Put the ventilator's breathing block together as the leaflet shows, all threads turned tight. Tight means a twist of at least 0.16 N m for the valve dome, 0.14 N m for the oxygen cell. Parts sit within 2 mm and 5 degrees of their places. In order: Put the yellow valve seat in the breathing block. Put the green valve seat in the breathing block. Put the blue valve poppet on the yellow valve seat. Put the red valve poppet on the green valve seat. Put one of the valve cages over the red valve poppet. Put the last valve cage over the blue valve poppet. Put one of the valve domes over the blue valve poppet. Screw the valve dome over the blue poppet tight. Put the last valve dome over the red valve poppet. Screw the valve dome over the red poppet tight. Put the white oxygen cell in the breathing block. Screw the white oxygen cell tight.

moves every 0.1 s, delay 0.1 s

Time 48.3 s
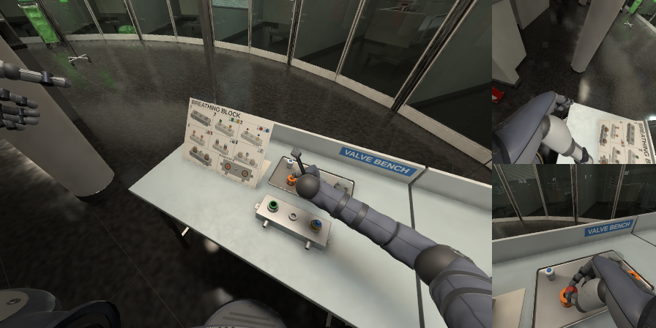C547 R551642366469577555587500550002t515534624i516557626m507544566r490542559l479541553e602605273 L409539327535566567590457495096t515512623i521394624m504394625r487393622l472396602e367525236

R479492470500481500500t502512496i502489496m500500498r500501498e519494486
R478493469500481500500l500500499e517493487
R477493468500482500500m500501499r500501499l500500499e515493488
R475492465499482501500e513494488
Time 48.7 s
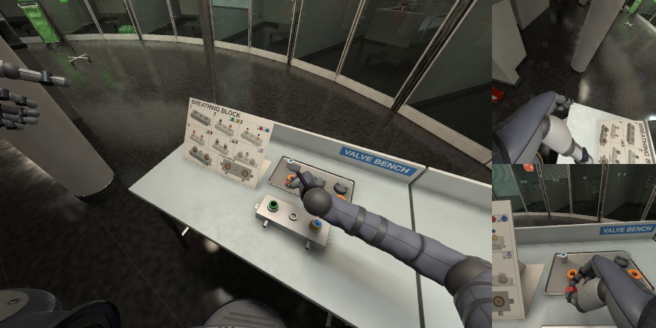C547 R541638352455577544569499572002t515534624i516557626m507545564r490543557l478542552e610603267 L409539327535566567590457495096t515512623i521394624m504394625r487393622l472396602e367525236

R476495467499482501500e512494490
R480499474500482500500e511492492
R487504484500485500500
R494508492500490500500
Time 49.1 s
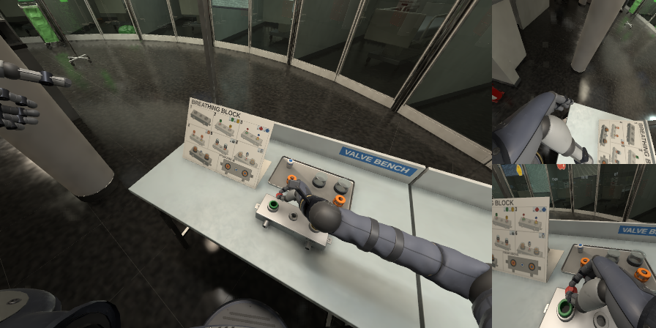C547 R530637338444578529546500589002t515534624i516557626m507545563r490543556l478542551e616599262 L409539327535565567590457495096t515512623i521394624m504394625r487393622l472396602e367525236

R498509497500494500500
R500504499500497501500
hold
hold
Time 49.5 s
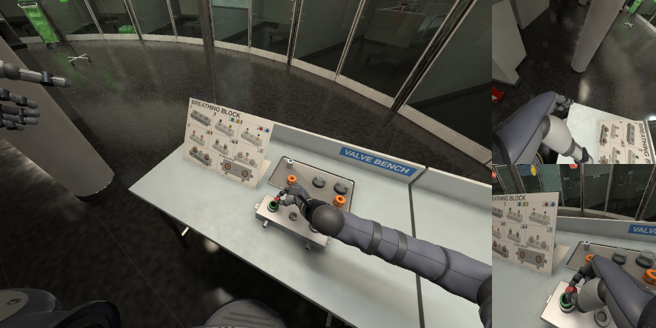C547 R530639337442577526541500591002t515534624i516557626m507545563r490543556l478542551e617599260 L409539327535566567590457495096t515512623i521394624m504394625r487393622l472396602e367525236

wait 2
R499501500
R497502500
R496502499
R496502499
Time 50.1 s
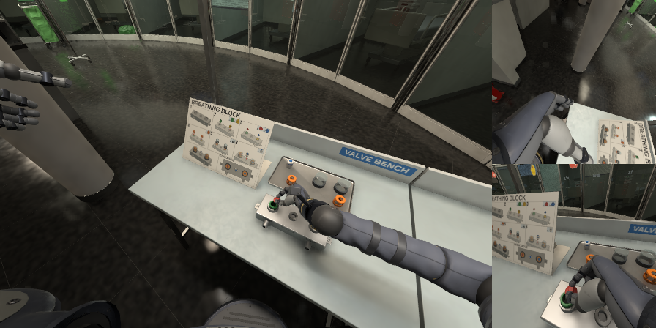C547 R529640337442577526541500591002t515534624i516557626m507545563r490543556l478542551e617600261 L409539327535566567590457495096t515512623i521394624m504394625r487393622l472396602e367525236

R496503499t503512496
R496503499
R497503499
R498504499
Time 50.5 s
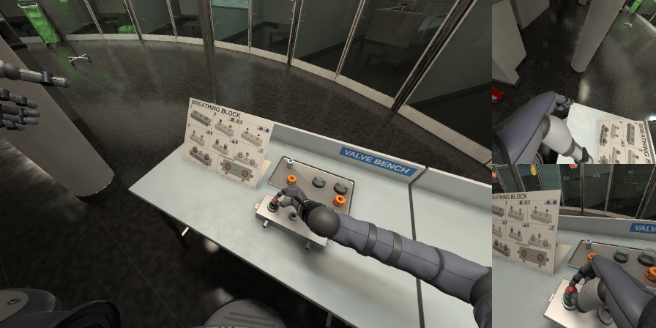C547 R527641336442577526541500591002t515534624i516557626m507545563r490543556l478542551e615601261 L409539327535566567590457495096t515512623i521394624m504394625r487393622l472396602e367525236

R499505499
R500505500
R500505500
R500505500
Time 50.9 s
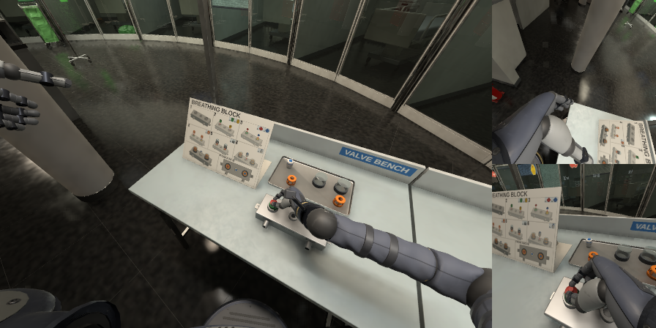C547 R527643336442577526541500591002t515534624i516557626m507545563r490543556l478542551e615602261 L409539327535566567590457495096t515512623i521394624m504394625r487393622l472396602e367525236

R500504500
Rt501512497i502489496
hold
hold
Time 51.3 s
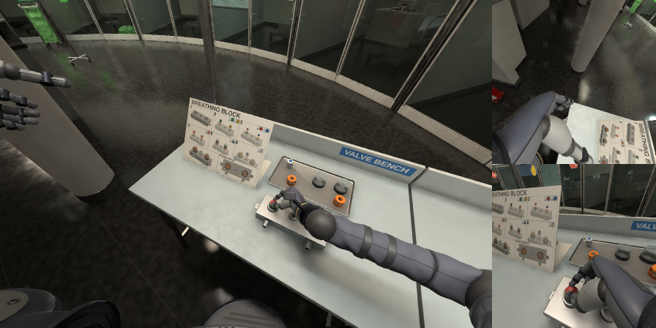C547 R527644336442577526541500591002t515534624i517556625m507545563r490543556l478542551e614603260 L409539327535565567590457495096t515512623i521394624m504394625r487393622l472396602e367525236

Rt500509497i500492497m500499500
Rt500497499i499505499m500500502r500498503l501499503
Rt500484500i498519500m500497506r500498507l501498507
Rt500479500i499524500m499499509r500498508l501498505
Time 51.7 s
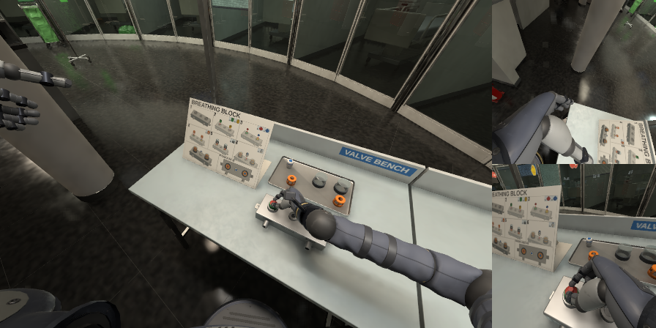C547 R527644336442577526541500591003t515534624i516557625m507545564r490543557l478541552e614603260 L409539327535565567590457495096t515512623i521394624m504394625r487393622l472396602e367525236

Rt500481500i499521500r500499506
Rt500490500i500509500m500501506r500499503l500500502
Rt500497500m500500503r500500502
hold
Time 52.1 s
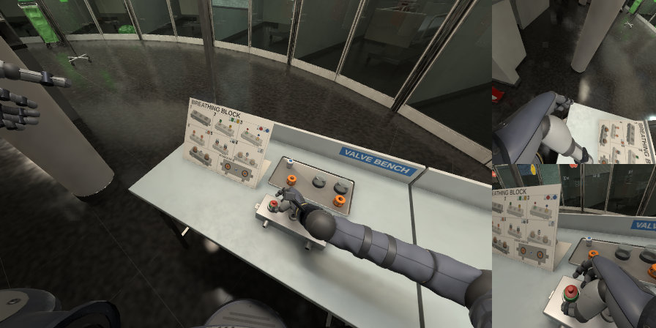C547 R527645336442577526541500591034t515513624i515581625m506544573r490540565l479539557e614603260 L409539327535566567590457495096t515512623i521394624m504394625r487393622l472396602e367525236

Rr500500501l500500501
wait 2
Rl501500501
R500499500
hold
R501494501500501500500
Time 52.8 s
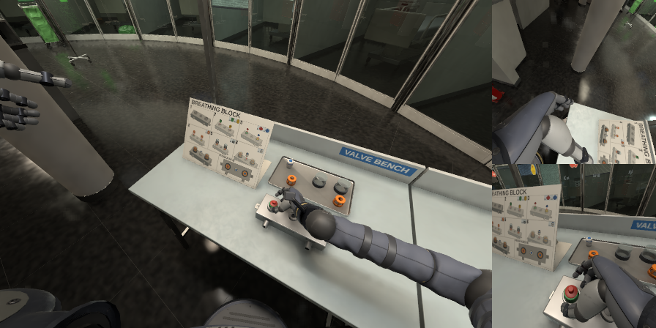C547 R527644336442577526541500591034t515513624i515581625m506544574r490540566l479540560e614603260 L409539327535566567590457495096t515512623i521394624m504394625r487393622l472396602e367525236

R503484502500503500500
R508481507501507501500e502494505
R515485514502512502500
R523491521502516502500
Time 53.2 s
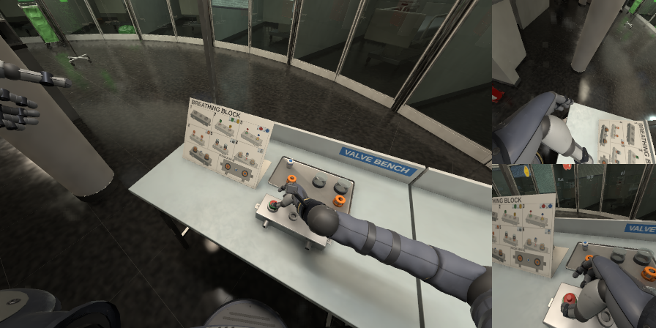C547 R531637340444576533551500586034t515513624i515581625m506544574r490540566l479540560e615601262 L409539327535565567590457495096t515512623i521394624m504394625r487393622l472396602e368525236

R531497528502517502500
R533502532502518502500
R532506532502518502500e493505505
R527512529502516502500e491506506
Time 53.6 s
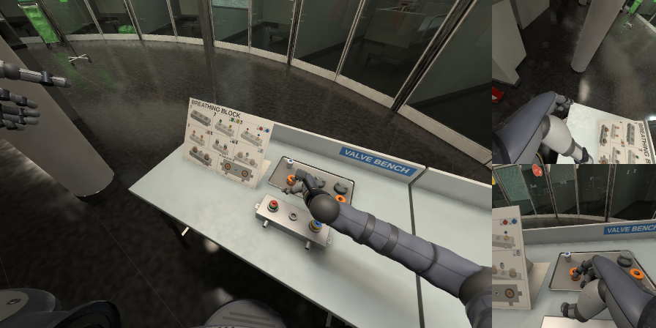C547 R544638353452573549571500570034t515513624i515581625m506544574r490540566l479540560e613603262 L409539327535566567590457495096t515512623i521394624m504394625r487393622l472396602e367525236

R522518526502514502500e488509505
R514521520502510502500e487510504
R507520513501505501500
R503514507500502500500
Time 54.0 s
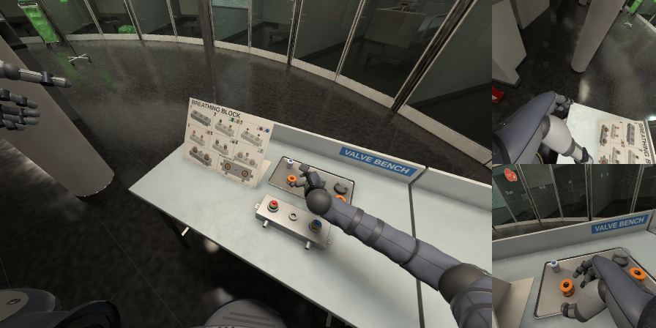C547 R551645362458571557581500559034t515513624i515581625m506544574r490540566l479540560e609606264 L409539327535566567590457495096t515512623i521394624m504394625r487393622l472396602e367525236

R501506503
R500501500
hold
hold
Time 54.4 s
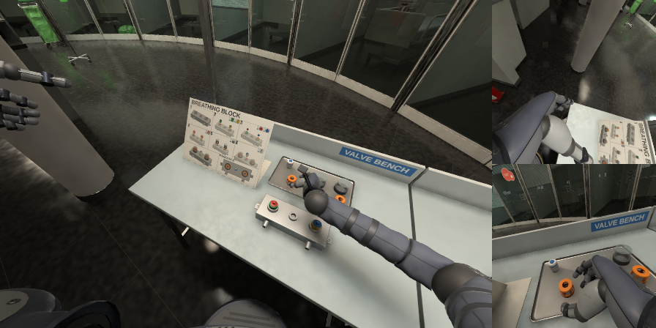C547 R552648364459571557581500558034t515513624i515581625m506544574r490540566l479540560e607607264 L409539327535566567590457495096t515512623i521394624m504394625r487393622l472396602e367525236

hold
R501505510
R501510520
R500513522
R500516519
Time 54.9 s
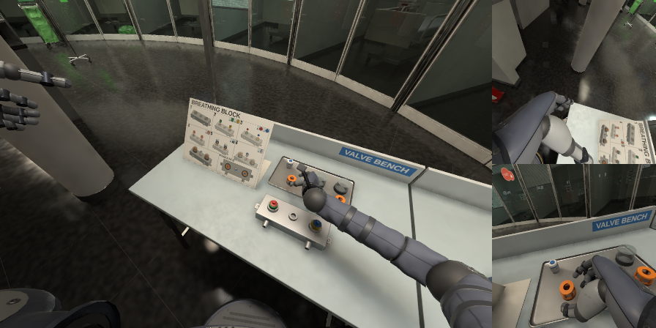C547 R552651369459571557581500558034t515513624i515581625m506544574r490540566l479540560e603608268 L409539327535565567590457495096t515512623i521394624m504394625r487393622l472396602e367525236

R500516511
R500513504e495503503
R501508500e499501502
hold
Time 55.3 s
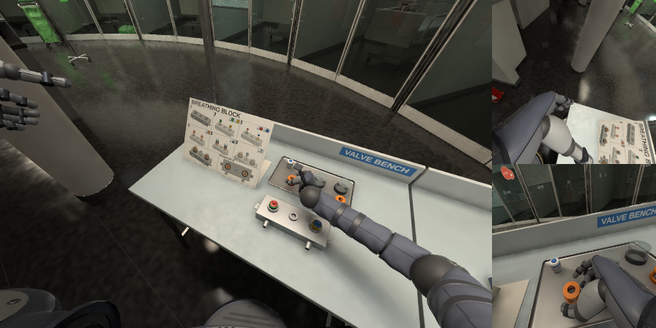C547 R552656373459571557581500558034t515513624i515581625m506544574r490540566l479540560e601610269 L409539327535566567590457495096t515512623i521394624m504394625r487393622l472396602e368525236

hold
hold
Rt500505500i500495500
hold
Rt500505500i500495500
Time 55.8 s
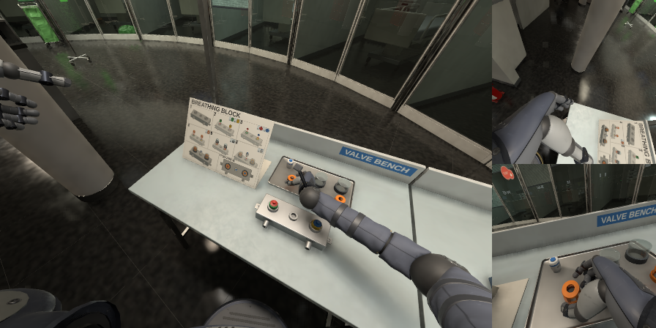C547 R552657373459571557581500558033t515513624i515580626m506544574r490540566l479540560e601609269 L409539327535566567590457495096t515512623i521394624m504394625r487393622l472396602e368525236

Rt500504500i500495500
Rt500504500i500495500
Rt500504500i500495500
Rt500504500i500495500
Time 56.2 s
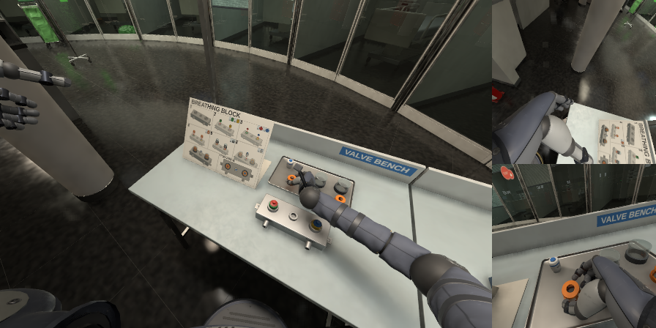C547 R552657373459571557581500558023t515520624i516573626m506543574r490540566l479540560e601609269 L409539327535566567590457495096t515512623i521394624m504394625r487393622l472396602e368525236

Rt499500500i500499500
Rt500504499i500495499m500500499r500500499l500500499
Rt501509498i501491498m500500497r500500497l500500497
Rt501512497i501489497
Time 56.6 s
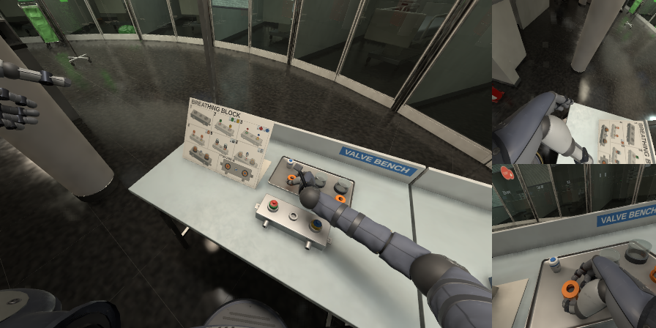C547 R552657373459571557581500558022t515520624i515571626m506543574r490540566l479540559e601609269 L409539327535566567590457495096t515512623i521394624m504394625r487393622l472396602e368525236

Rt501511498m500500497r500500497
R499494499t501511498i501488498m500500497r500500497l501501498
R498482497500498500500i501489498m500500497l501501498
R495473490500494500500m500500497r500500497l501501498
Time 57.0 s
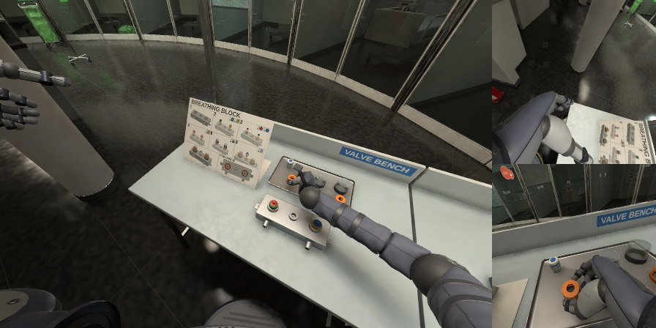C547 R552656373459571557581500558020t515521624i515570625m506544570r490540563l479540556e601609269 L409539327535566567590457495096t515512623i521394624m504394625r487393622l472396602e368525236

R489469478500488500500m500500497r500500497l500500498e523484492
R483470468500485500500e526483488
R480473463500484500500m500500497r500501497l500500498e524485486
R478476460500485500500e520487486
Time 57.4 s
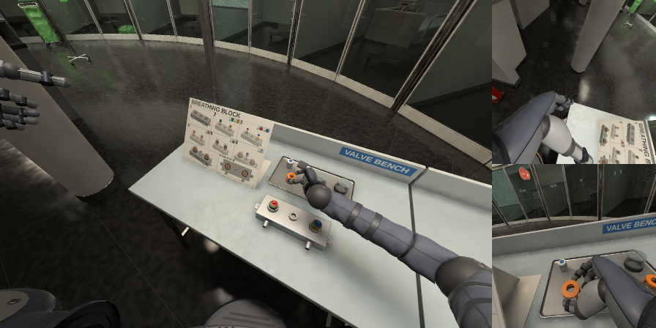C547 R546642362449571549570500572021t515521624i515570625m506544566r490540559l479540553e612602264 L409539327535566567590457495096t515512623i521394624m504394625r487393622l472396602e367525236

R477477459500486500500e518487487
R478480461500485500500m500501498r500501498l500501498e516488489
R480485464500484500500e515488490
R485493472500486501500
